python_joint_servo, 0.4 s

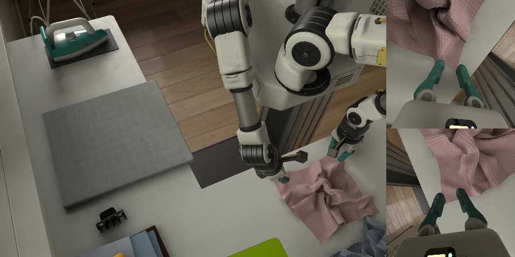R joints -56 82 23 70 12 39 61, 105 277 51, -52 9 -85, 17 99 0, 22. L joints 124 64 -14 138 -31 -25 -95, -87 284 51, 0 0 -100, 10 -99 0, 23. Torso joints 764. Camera 533 599 956, -24 -52 -82, -91 41 1
right.servo_j([-0.981, 1.439, 0.394, 1.227, 0.209, 0.685, 1.070])
right.gripper.move(0.022)
left.servo_j([2.162, 1.119, -0.243, 2.414, -0.544, -0.442, -1.667])
left.gripper.move(0.023)
torso.move(0.764)

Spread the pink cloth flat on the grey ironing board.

right.servo_j([-0.981, 1.444, 0.394, 1.227, 0.209, 0.680, 1.066])
left.servo_j([2.162, 1.130, -0.244, 2.406, -0.542, -0.444, -1.667])
